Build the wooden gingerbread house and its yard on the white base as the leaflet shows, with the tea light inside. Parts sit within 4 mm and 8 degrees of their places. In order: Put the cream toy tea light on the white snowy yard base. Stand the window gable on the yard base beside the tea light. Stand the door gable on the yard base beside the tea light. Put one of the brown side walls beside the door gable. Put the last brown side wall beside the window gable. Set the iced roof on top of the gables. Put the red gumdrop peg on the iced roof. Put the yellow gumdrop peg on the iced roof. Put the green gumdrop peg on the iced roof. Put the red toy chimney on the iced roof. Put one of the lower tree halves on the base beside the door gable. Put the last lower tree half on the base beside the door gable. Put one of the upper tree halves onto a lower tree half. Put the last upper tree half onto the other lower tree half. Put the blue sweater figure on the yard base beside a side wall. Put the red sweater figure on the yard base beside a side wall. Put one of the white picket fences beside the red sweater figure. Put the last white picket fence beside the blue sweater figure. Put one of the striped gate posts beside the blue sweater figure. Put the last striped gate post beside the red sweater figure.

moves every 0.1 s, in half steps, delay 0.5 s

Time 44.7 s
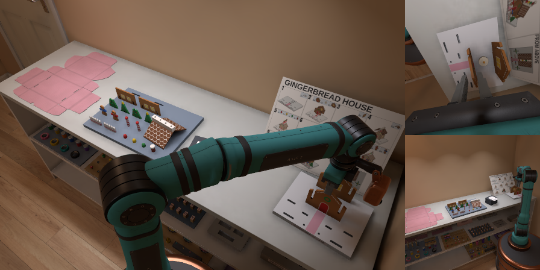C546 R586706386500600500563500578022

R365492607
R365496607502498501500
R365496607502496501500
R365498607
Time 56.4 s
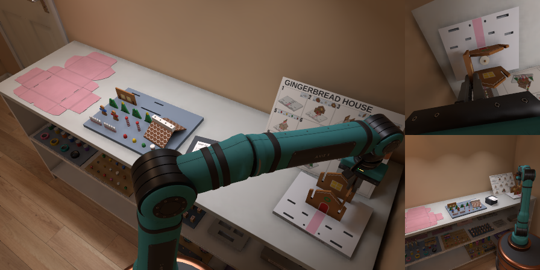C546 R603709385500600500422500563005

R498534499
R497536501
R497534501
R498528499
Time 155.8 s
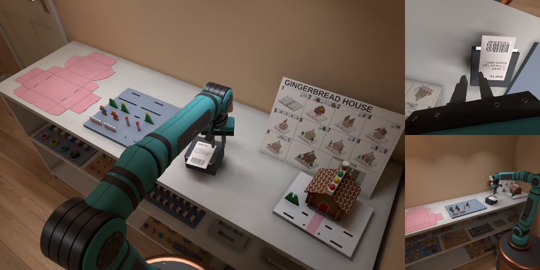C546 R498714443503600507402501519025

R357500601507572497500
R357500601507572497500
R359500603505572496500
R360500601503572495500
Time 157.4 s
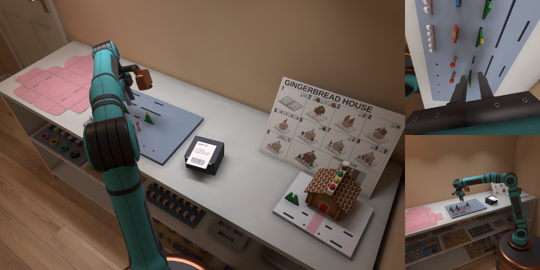C546 R408714509522598495523500597025

R477524516
hold
hold
hold
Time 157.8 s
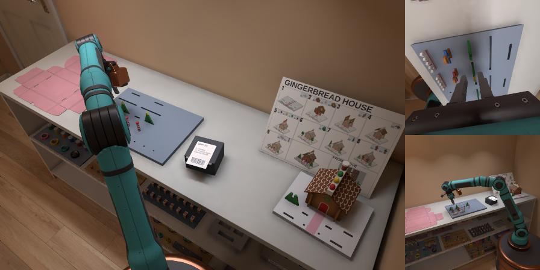C546 R390717521522597488549499587025

hold
hold
hold
R505496496
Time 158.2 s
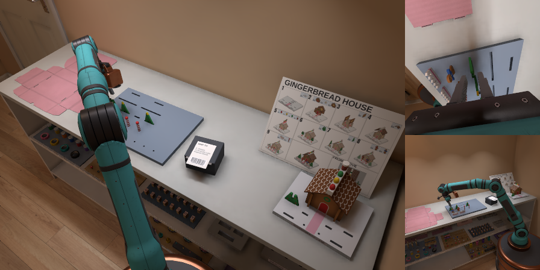C546 R384722526521597487553500585025

hold
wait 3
R499508497
R501520496500502500500
R501526496
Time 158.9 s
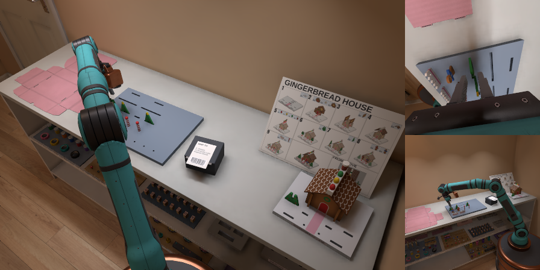C546 R384722526521597487553500585025

R502526497
R501516498
hold
hold
R501496498500500500475
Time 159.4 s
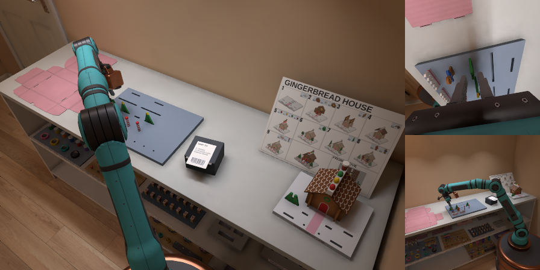C546 R384725526521597487554500584025

hold
hold
hold
hold
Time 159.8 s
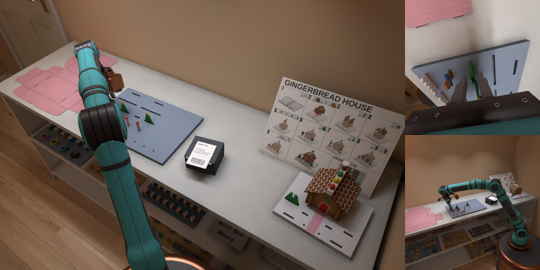C546 R384727526521597487554500584025

hold
R502480497
R502460497
R507432490
R516412480
R536402454
R557400430
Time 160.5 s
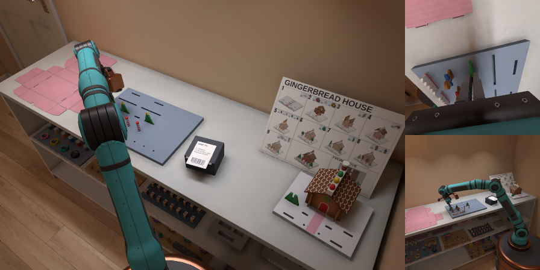C546 R384727526521597487554500584005

R580412402
R594428385500502500500
R605448376
R610462372
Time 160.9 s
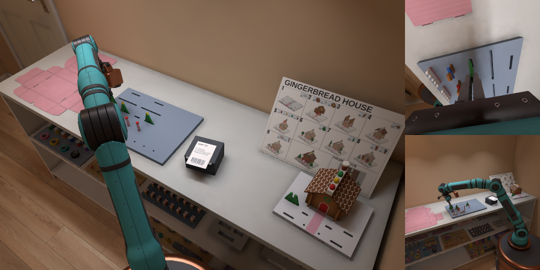C546 R386717524521597487554500584005

R614474370498502499500
R619482370
R620488371500502500500
R622492372500502500500
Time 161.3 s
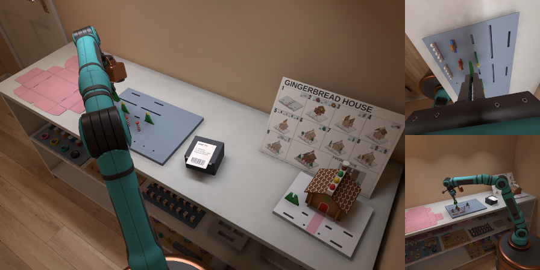C546 R396705512520597487554500584005

R623494375
R624496376498502499500
R628496379
R629496380499504497500
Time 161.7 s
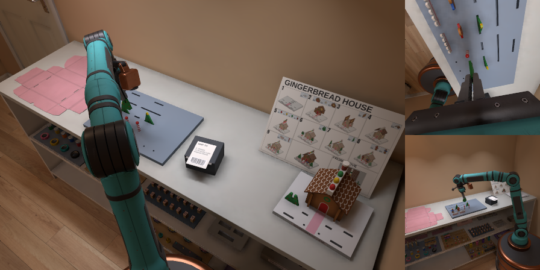C546 R413700491520597487555500584005

R630496382
R631498384
R634498387
R635498389500502500500
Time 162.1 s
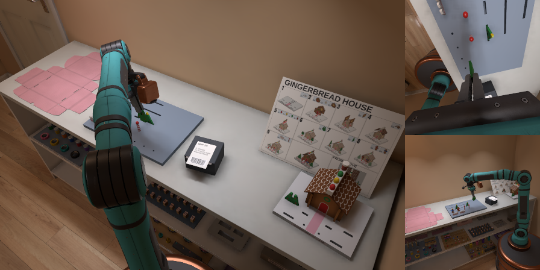C546 R433700471519597487555500583005

R637496390
R637496392
R639498394499502497500
R634498402
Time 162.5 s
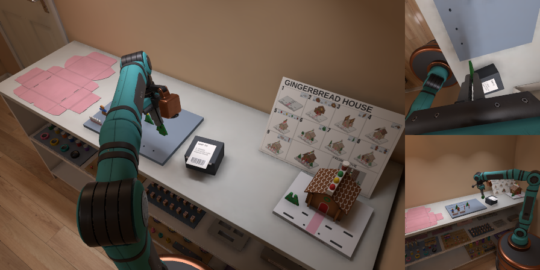C546 R456700450520597487557500582005

R597498428
R556496460
R520496485
hold
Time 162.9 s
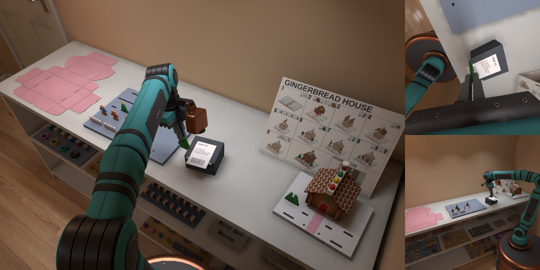C546 R475700435518597487557500582005

hold
R501498498500502500500
hold
R500498500
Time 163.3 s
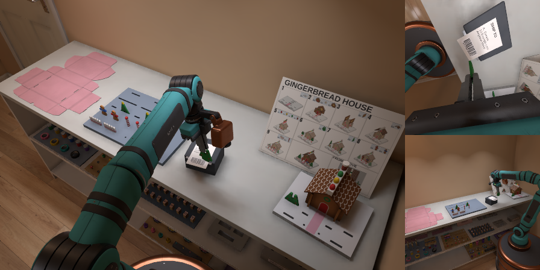C546 R493700422519597486558500581005

hold
R522498481
R566498453
R608498426
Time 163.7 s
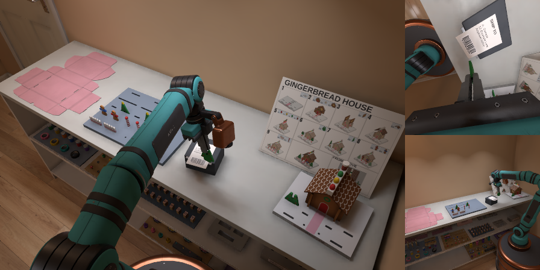C546 R493700422519597486558500581005

R635498410501502498500
R646496405
R649496405
R649496407499502497500
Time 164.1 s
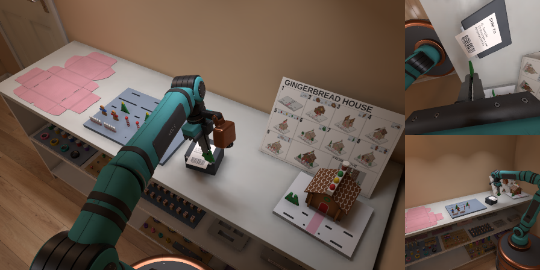C546 R496700420519597486559500581005

R651498409
R653498412498504496500
R655498414
R655498416
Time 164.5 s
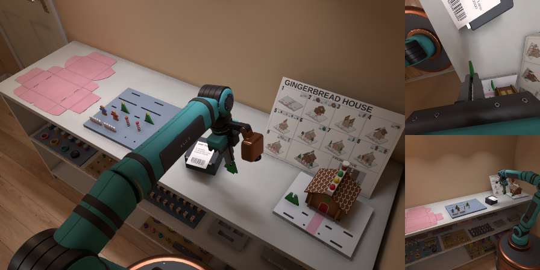C546 R518700406518597487559500581005

R657496417499502497500
R657498420
R659498421498502499500
R657500425
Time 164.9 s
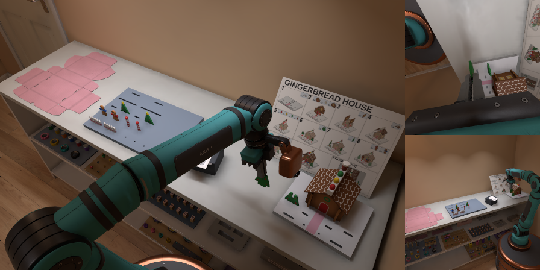C546 R542700392518597486560500580005

R657500427498502499500
R646510434499502497500
R627528443
R599548456499502497500
